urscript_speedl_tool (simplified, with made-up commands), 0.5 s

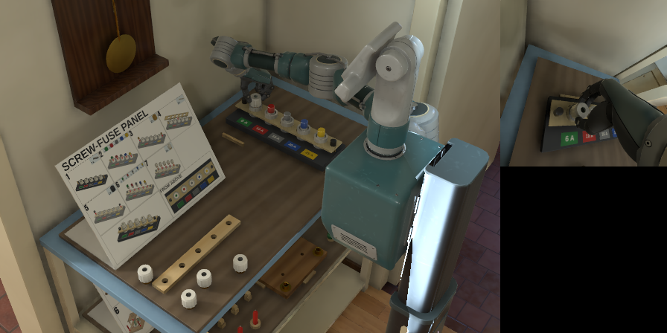R 16 1210 1650, -1 100 0, 90 1 44, 27, tips 13 25 124, 24 67 125, 5 67 125, -10 43 56, -22 42 50. Base. Camera 1309, 0 67 74, 100 0 0

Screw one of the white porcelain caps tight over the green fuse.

speedl(in_tool([0.001, 0.000, -0.002, 0.00, -0.01, -0.47]), a=5)
rq_move(167)
set_thumb([-0.014, -0.042, 0.010])
set_index([0.003, 0.027, 0.006])
set_middle([-0.001, 0.021, 0.005])
set_ring([0.000, 0.000, 0.000])
set_little([0.000, 0.000, 0.000])
set_base([0.000, 0.000, 0.000])
